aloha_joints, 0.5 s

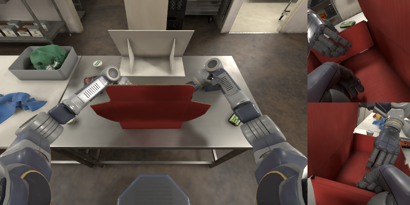R joints 31 54 -59 55 96 -101 -60, 454 -122 51, -49 14 -86, 5 99 13, 17, tips 16 34 122, 22 64 126, 4 67 125, -12 69 122, -27 69 109. L joints 32 56 -76 69 97 -76 -57, 463 47 21, -24 -11 -97, -4 99 -10, 28, tips 15 -25 125, 21 -69 125, 4 -68 125, -13 -69 122, -28 -72 109. Torso joints 514. Base. Head 0 55. Camera 104 0 605, 57 0 -82, 0 -100 0
[0.565, 0.969, -1.332, 1.201, 1.686, -1.323, -1.002, 0.29, 0.015, -0.025, 0.125, 0.021, -0.069, 0.125, 0.004, -0.068, 0.125, -0.013, -0.069, 0.122, -0.028, -0.072, 0.109, 0.544, 0.942, -1.028, 0.966, 1.673, -1.763, -1.039, 0.18, 0.016, 0.034, 0.122, 0.022, 0.064, 0.126, 0.004, 0.067, 0.125, -0.012, 0.069, 0.122, -0.027, 0.069, 0.109, 0.514, 0.000, 0.000, 0.000, 0.001, 0.961]

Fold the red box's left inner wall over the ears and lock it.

[0.566, 0.960, -1.334, 1.189, 1.684, -1.320, -1.019, 0.39, 0.011, -0.016, 0.125, 0.021, -0.068, 0.125, 0.004, -0.068, 0.125, -0.013, -0.068, 0.121, -0.027, -0.072, 0.109, 0.470, 1.005, -1.072, 0.955, 1.612, -1.788, -0.990, 0.22, 0.016, 0.032, 0.122, 0.022, 0.066, 0.126, 0.004, 0.069, 0.125, -0.012, 0.070, 0.121, -0.027, 0.070, 0.109, 0.514, 0.000, 0.000, 0.000, 0.002, 0.961]
